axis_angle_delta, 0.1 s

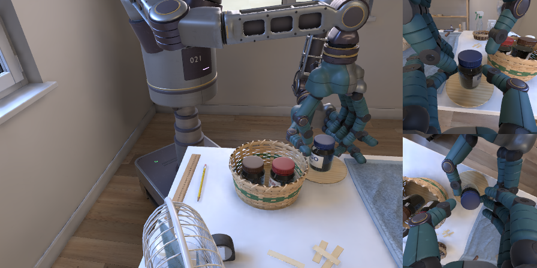R 801 43 130, -1 0 -100, 39 92 0, 80, tips 0 -55 232, 37 53 235, 0 53 234, -37 53 235. L 793 52 64, 75 -63 -19, -65 -76 0, 64, tips 0 48 232, 37 -140 226, 0 -45 234, -37 -125 232. Camera 1239 -660 632, -73 44 -53, 55 83 -8

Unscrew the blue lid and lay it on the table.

right position: 0.0 0.0 -1.1; rotation: 0.44 -0.90 -0.01 0.2; gripper: 6.9; thumb: 0.0 0.9 -0.2; index: 0.0 -0.5 -0.1; middle: 0.0 -0.5 -0.1; ring: 0.0 -0.5 -0.1
left position: 0.0 0.0 0.0; gripper: 5.0; thumb: 0.0 -2.9 -0.8; index: 0.0 -0.3 -0.2; middle: 0.0 4.3 -1.4; ring: 0.0 0.0 0.0
